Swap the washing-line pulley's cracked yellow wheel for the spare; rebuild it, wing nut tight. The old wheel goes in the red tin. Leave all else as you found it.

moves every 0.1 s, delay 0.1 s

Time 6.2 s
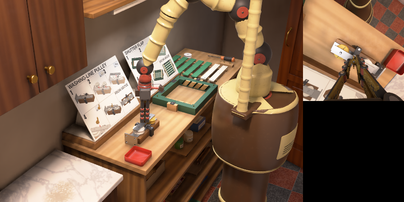C529 R493763681500600500528500404016e545601678

R501498499500445500500
R501498499500446500500
R501498499500446500500
R502498499500445500500
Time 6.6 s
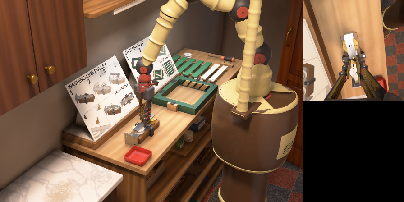C529 R493763681500600500589500454016e545602678

R502498499500445500500
R502498499500445500500
R502498499500445501500
R503498499500446501500
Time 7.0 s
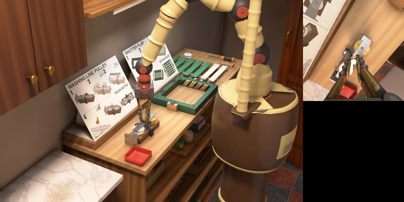C529 R493763681500600500594500534016e545602678

R503498499500446500500
R503499499500447500500
R503499499500453500500
R503499499500462500536
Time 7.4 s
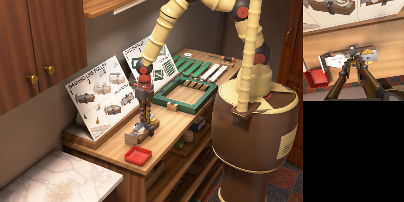C529 R493763681500600500545500589016e545602677

R503499499500477500500
R503499500500490499500
R502498500500499500500
R501498500500505500500
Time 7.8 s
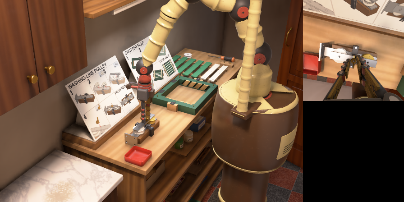C529 R493763680500600500525500597030e545602677

R502498500500517500500
R501498500500530500500
R501498500500543500500
R501499501500551500500
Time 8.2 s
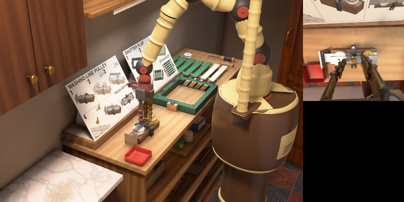C529 R493763680501600500562499579052e545602677

R502499501500554501500
R502498500500555501500
R502498500500555500500
R501498500500555500500
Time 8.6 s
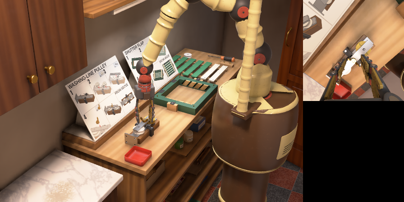C529 R493763680500600500600500509052e545602677

R501498501500555500500
R501498501500555500500
R501498500500555500500
R502498500500555500500
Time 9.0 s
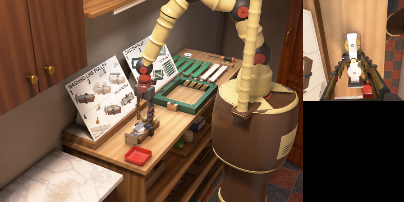C529 R493763681500600500574500433052e545602678

R502498500500555500500
R502498500500555501500
R502498500500555501500
R502498500500555500500
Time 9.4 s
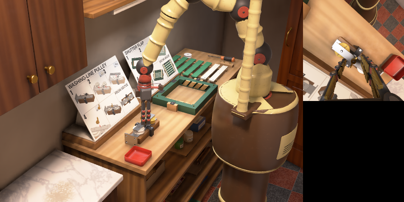C529 R493763681500600500501500400052e546602677

R501498500499555500500
R501498500499555500500
R502498500500555500500
R502498500500555500500
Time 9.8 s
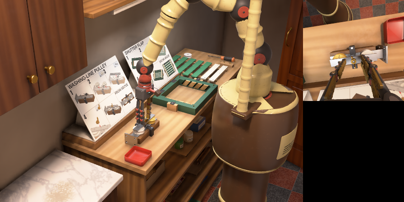C529 R493763681500600500428500431052e546602678

R502499500500555500500
R502499500500555500500
R502498500500555500500
R501498499500555500500
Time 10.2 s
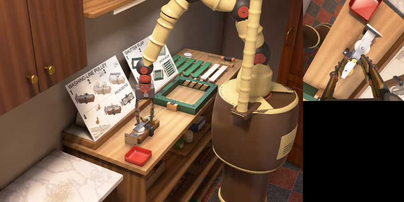C529 R493763681500600500400500506052e546602677

R501498499500555500500
R501498500500555500500
R501498500500555501500
R501498500500553501460
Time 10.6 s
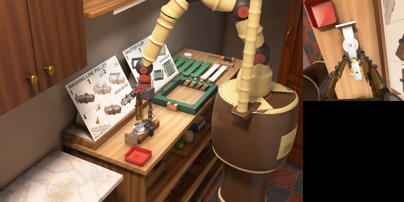C529 R493763680500600500437500578052e546602677

R502498500500547500460
R501498500500538500460
R501499500500523500500
R501499500500510500500
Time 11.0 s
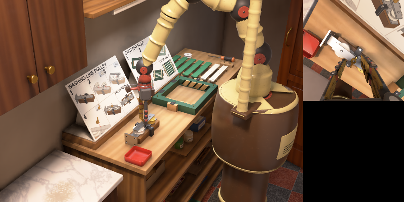C529 R493763680500600500487500599051e546602677

R502498500500503500460
R502498500500500500460
R501498500500499500463
R501498500
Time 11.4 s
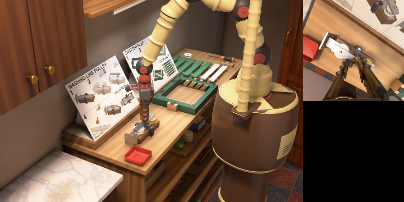C529 R493763680501600500490500599020e545602677

hold
hold
R502498499500485501500
R502498500500469501500
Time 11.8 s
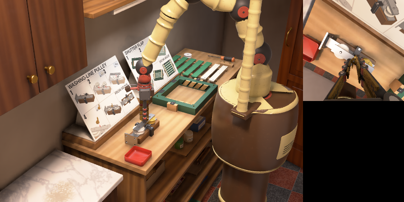C529 R493763681500600500481500598016e546602677

R502498500500456500500
R502498500500449500500
R502498500500446500500
R502498500500445500500
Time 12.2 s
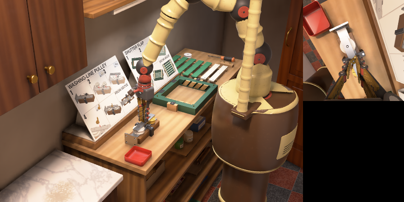C529 R493763681500600500421500562016e546602677

R502498500500444500500
R502498500500444500500
R502498500500445500500
R502498500500445500500
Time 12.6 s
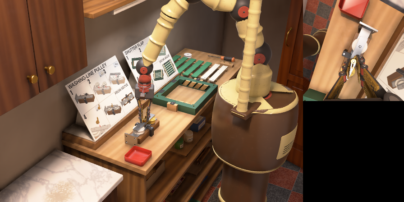C529 R493763681500600500401500484016e546602677

R502498500500444500500
R502498500500444500500
R502498500500445500500
R502498500500445500500
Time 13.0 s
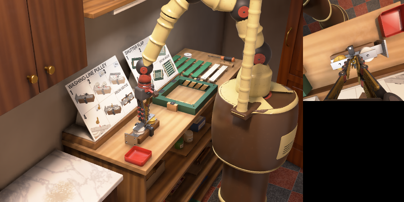C529 R493763681500600500445500416016e546602677

R502498500500445500500
R502498500500445500500
R502498500500444500500
R502498500500444500500
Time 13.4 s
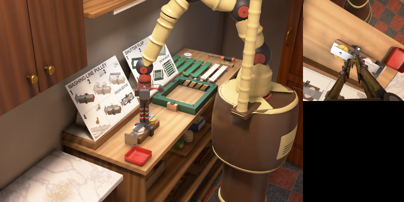C529 R493763681500600500524500403016e546602678

R502498500500445500500
R502498500500445500500
R502498500500444500500
R502498500500444500500
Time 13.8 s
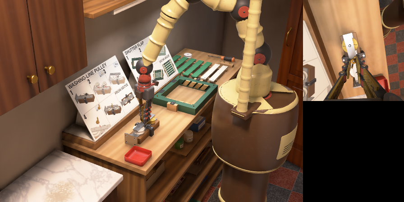C529 R493763681500600500588500452016e546602678

R502498500500445500500
R502498500500445500500
R502498500500444500500
R502498500500444500500
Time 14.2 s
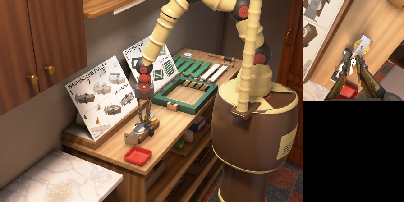C529 R493762681500600500595500532016e546602678

R502498500500445500500
R502498500500446500500
R502498500500453500500
R502498500500462500536
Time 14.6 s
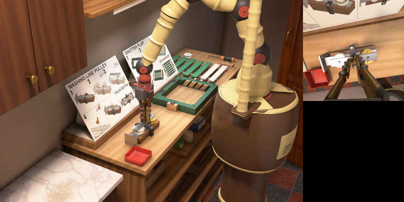C529 R493762681500600500545500589016e546602677

R501498500500477500500
R501498500500490500500
R501498500500498500500
R501498500500504500500
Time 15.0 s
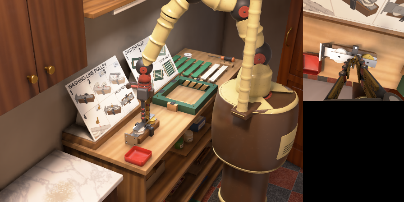C529 R493762681501600500525500597019e546602677

R501498500500517500500
R502498500500531500500
R502498500500543500500
R501498500500551500500
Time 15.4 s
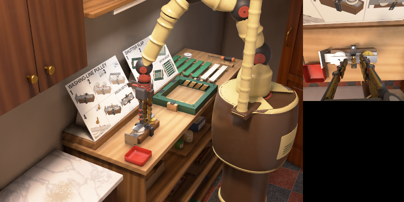C529 R493762680501600500562500579052e546602678

R501498500500554500500
R501498501500555500500
R501498501500555500500
R501498500501555500500
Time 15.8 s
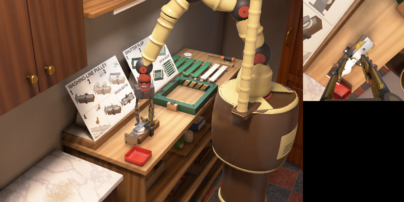C529 R493762681500600499600500509052e546602678

R502499500501555500500
R502499500500555500500
R502498501500555500500
R501498501500555500500
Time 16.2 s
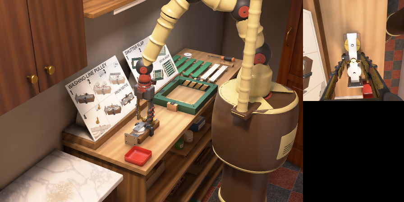C529 R493762681500600500574500433052e546602678

R502498500500555500500
R502498500500555500500
R502498500500555501500
R502498500500555501500
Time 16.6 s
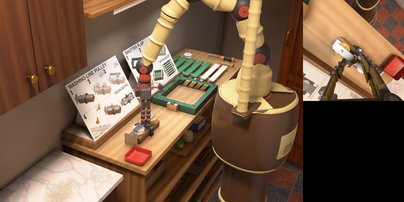C529 R493762681500600500501500400052e546602677

R502498500500555500500
R501498500499555500500
R501499500499555500500
R502499500500555500500
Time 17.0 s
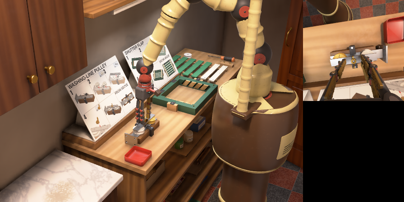C529 R493762681500600500427500431052e546602678

R502498500500555500500
R502498499500555500500
R502498499500555500500
R502498499500555500500
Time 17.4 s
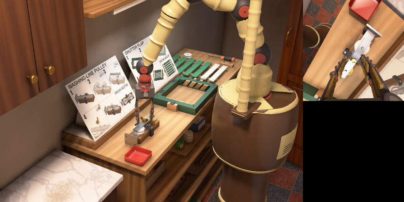C529 R493762681500600500400500506052e546602677

R501498500500555500500
R501498500500555500500
R501498500500555500500
R501498500500553500460
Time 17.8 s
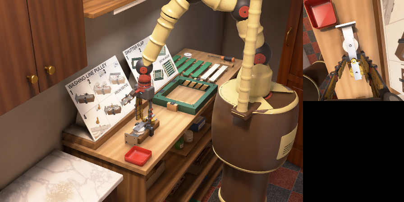C529 R493762680501600500437500578052e546602677

R502499500500547501460
R502499500500538501460
R502498500500523500500
R501498500500510500500
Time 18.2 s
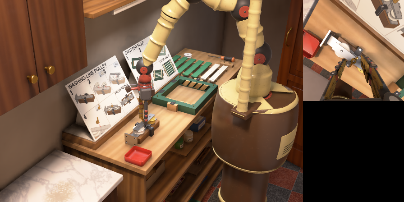C529 R493762681500600500487500599048e546602677

R501498500500502500460
R501498500500500500460
hold
hold
